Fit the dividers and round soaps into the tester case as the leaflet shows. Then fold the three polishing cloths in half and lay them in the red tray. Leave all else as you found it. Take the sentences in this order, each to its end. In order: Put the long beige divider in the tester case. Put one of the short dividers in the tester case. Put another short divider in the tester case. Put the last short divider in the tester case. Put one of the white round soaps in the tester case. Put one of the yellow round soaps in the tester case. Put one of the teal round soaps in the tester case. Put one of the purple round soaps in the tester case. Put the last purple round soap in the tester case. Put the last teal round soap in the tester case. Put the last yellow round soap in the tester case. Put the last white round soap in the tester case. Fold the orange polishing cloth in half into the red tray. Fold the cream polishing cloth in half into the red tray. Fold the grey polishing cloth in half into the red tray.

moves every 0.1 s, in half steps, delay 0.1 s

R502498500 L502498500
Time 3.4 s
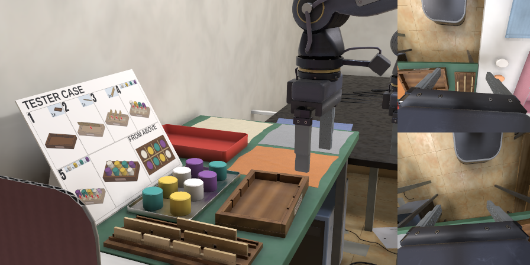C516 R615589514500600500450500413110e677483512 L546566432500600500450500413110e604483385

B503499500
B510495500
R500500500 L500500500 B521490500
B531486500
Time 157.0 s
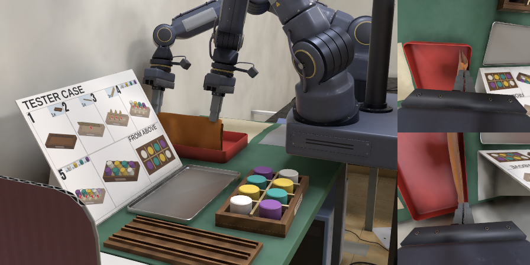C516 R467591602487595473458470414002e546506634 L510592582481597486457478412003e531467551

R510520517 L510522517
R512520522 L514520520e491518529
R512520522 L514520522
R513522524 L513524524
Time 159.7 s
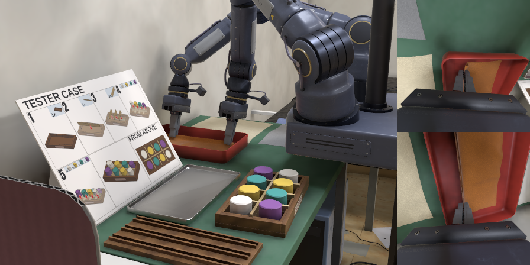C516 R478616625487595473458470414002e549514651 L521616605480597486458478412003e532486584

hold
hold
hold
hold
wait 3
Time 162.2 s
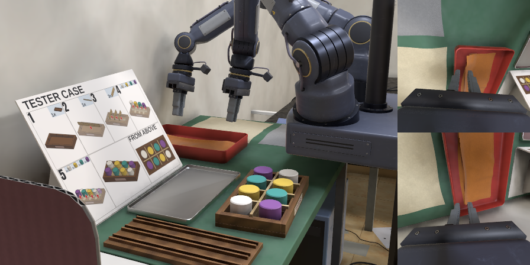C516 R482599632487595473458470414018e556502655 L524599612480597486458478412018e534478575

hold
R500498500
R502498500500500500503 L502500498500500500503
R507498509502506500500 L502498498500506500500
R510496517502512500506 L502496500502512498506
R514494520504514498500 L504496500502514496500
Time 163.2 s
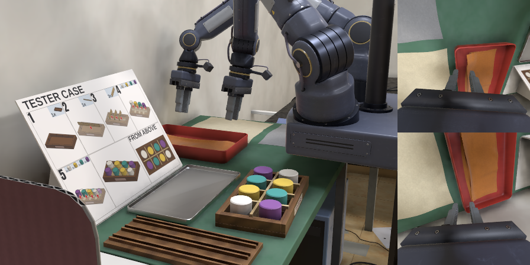C516 R485598638485596478446473420027e559498656 L524598612481598490446481418027e532477573

R521496529504520496500 L500496502502520496500
R523496529504522496500 L500496502500520496500
R525496529504524496500 L500496504500522496500
R527498529502522496500 L498498504502524496500
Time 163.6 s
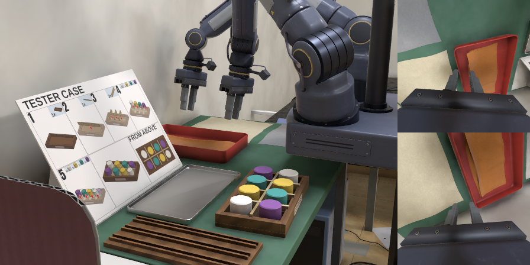C516 R490597645484597484433477429027e562493656 L524598613483598494433484427027e530477570

R526496531502524496500 L498498504502524496500
R528498532505526495500 L497498506501524494500
R531498530505524495500 L497498508501524494500
R531498530503524494500 L495498507500524496500
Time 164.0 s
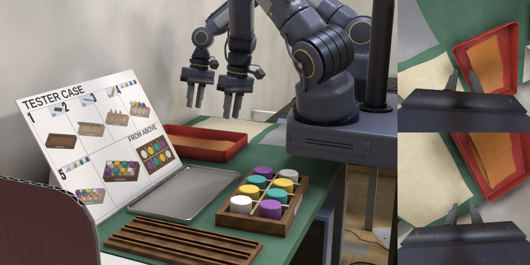C516 R495597652485598489421481442027e565490655 L524597614486599498421487441027e527477568

R532498532502526496500 L495498509500526496500
R533498530502526496500 L495500509500526496500
R535498528503526494500 L495500509500526496500
R535498528503528494500 L493500511500526496500
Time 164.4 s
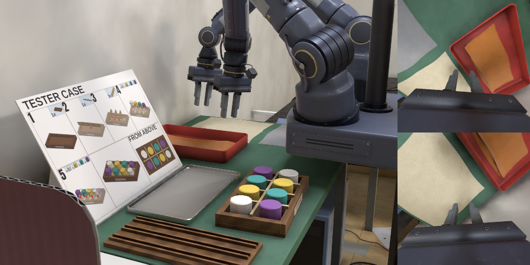C516 R502597659487599493410485458027e568486655 L522597617489599500410490457027e523479566

R535500528503528494500 L492498513500528496500
R539500529501528494500 L492500515500530496500
R541500529500530496500 L492502517498530496500
R545502529500534496500e513492506 L489502521498532496500
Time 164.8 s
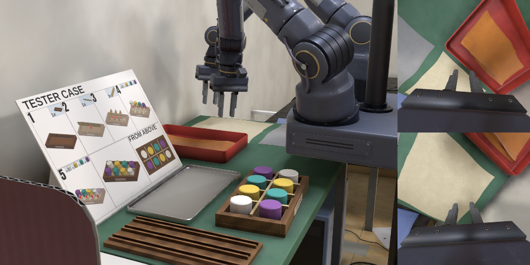C516 R510597665490599497403490478027e570483654 L520597620492600502403493477027e518482564

R545504527501534494500e511494505 L489504523498532496500
R545504527501534494500 L489506525498534496500
R545506526501534494500 L491506527498534498500
R544506521501532494500 L491506527498532498500
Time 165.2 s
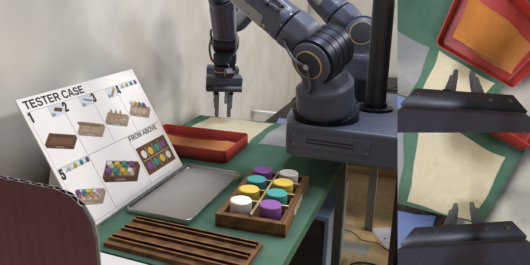C516 R519598672493600500400493504027e573481655 L518599625496600502400496503027e513488565

R542508519499530494500 L491506529498532498500
R538508517498528496500 L491508527498530498500
R537508514500528496500 L493510525498526498500
R531508512500524496500 L493510523500522498500
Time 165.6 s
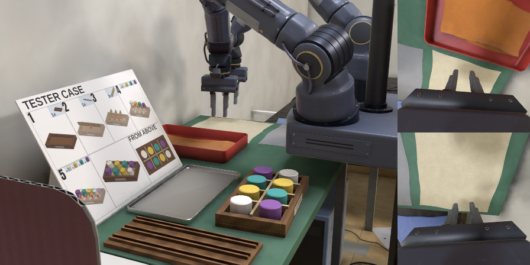C516 R528600677497600500404497527027e574480655 L516600631499600501404499527027e511494568

R525510507498520498500 L496510520500520498500e488530513
R522510505498516498500 L498510516498516500500e491528511
R518510504500512498500 L496510514498512500500e495524511
R512510503500508498500 L499510510500508500500
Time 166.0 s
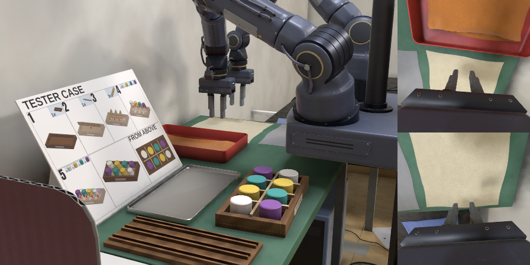C516 R534603679499600499409500542027e574480656 L514603636500600500409500541027e509501571

R506510501500504500500 L502510504502506500500
R504512498500502500500 L500512500
R502514496 L500514498500500500500
R500516498 L500518498
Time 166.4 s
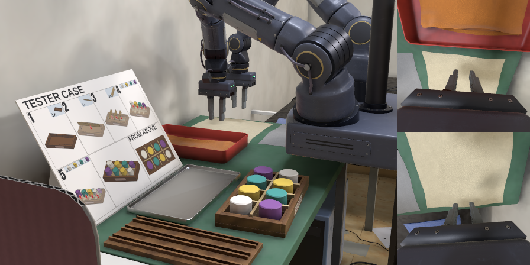C516 R536606680500600499411500546027e573482657 L514606638500600500411500546027e508503573

R500520498 L502520498
R500520498 L502520498
R500518498 L500518498
R502518498 L500518498
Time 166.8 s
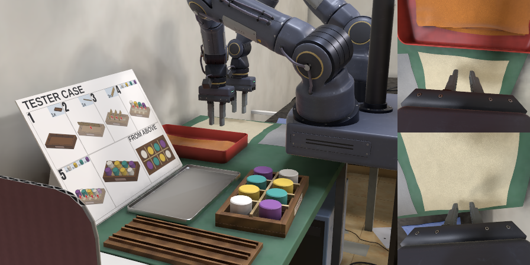C516 R535610680500600499411500546027e571485658 L514610638501600500411501545027e508506574

R502520498 L500520498
R500516500 L502518498
R500514498 L502514498
R500514498 L502512498
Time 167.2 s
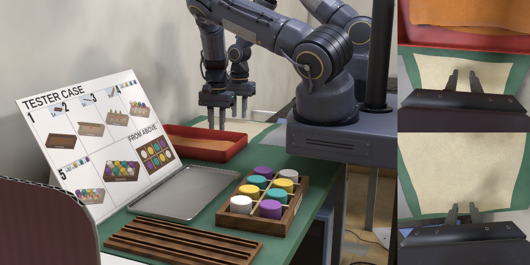C516 R536614680500600499411500546027e569488659 L514614638501600500411501545027e508508576

R500512498 L500512498
R502510498 L500510498
R502508498 L500508498
R502506498 L500506498
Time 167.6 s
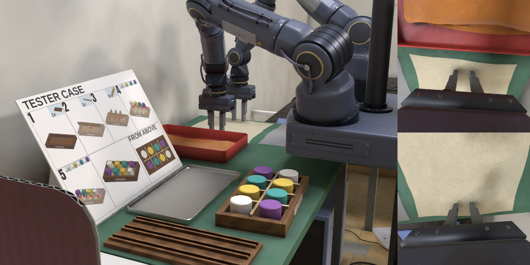C516 R535617680500600499411500546027e568490660 L514617638501600500411501545027e508510576

R500504498 L502504498
L502502498
hold
hold
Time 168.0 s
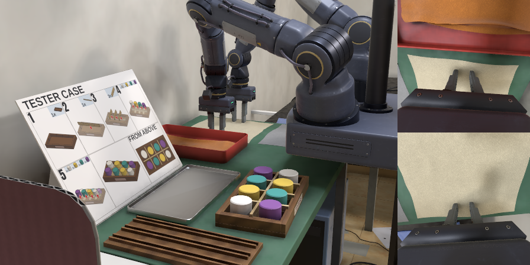C516 R536618680500600500411500546027e567491660 L514618638500600500411500545027e508511577

R500502498500500500494 L502500498500500500494
L502502498
hold
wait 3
R502502498500500500493 L502502498500500500493
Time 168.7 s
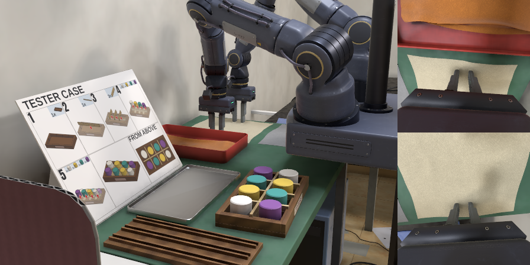C516 R535618680500600500411500546022e567491660 L514618638500600500411500545021e508511577

hold
hold
hold
R502502498500500500494 L500502498500500498495
